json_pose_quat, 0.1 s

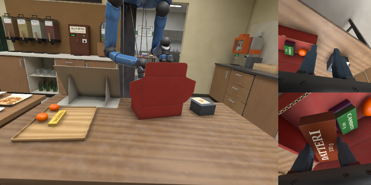R 431 -157 106, 47 -11 -88, 53 83 18, 50. L 305 121 238, 26 -4 -97, 17 98 0, 34. Base. Camera 1117 -684 424, -78 54 -32, 55 83 6
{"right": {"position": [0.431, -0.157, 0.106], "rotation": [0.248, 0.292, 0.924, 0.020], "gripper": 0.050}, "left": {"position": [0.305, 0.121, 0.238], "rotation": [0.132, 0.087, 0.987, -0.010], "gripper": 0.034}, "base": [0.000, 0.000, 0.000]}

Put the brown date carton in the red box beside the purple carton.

{"right": {"position": [0.435, -0.157, 0.054], "rotation": [0.224, 0.177, 0.958, -0.017], "gripper": 0.040}}
